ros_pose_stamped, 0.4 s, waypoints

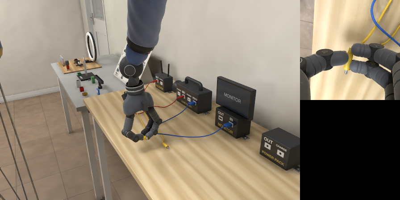R 333 -580 63, 5 -7 -100, 90 -42 8, 2, tips 0 -14 159, 15 11 160, -15 10 160. Base. Camera -352 -1015 558, 79 46 -40, 48 -87 -5
pose: {position: {x: 0.3332, y: -0.5801, z: 0.0632}, orientation: {x: 0.843, y: 0.536, z: 0.003, w: 0.045}}
gripper: {position: 0.0017}
thumb: {thumb_x: 0.0000, thumb_y: -0.0138, thumb_z: 0.1591}
index: {index_x: 0.0152, index_y: 0.0109, index_z: 0.1600}
middle: {middle_x: -0.0152, middle_y: 0.0100, middle_z: 0.1601}
base: {forward: 0.0000, left: 0.0000, turn_left: 0.000}

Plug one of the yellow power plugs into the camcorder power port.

pose: {position: {x: 0.3573, y: -0.4926, z: 0.0792}, orientation: {x: 0.758, y: 0.629, z: 0.023, w: 0.171}}
gripper: {position: 0.0000}
thumb: {thumb_x: 0.0000, thumb_y: 0.0087, thumb_z: 0.1426}
index: {index_x: 0.0152, index_y: -0.0070, index_z: 0.1490}
middle: {middle_x: -0.0152, middle_y: -0.0100, middle_z: 0.1481}
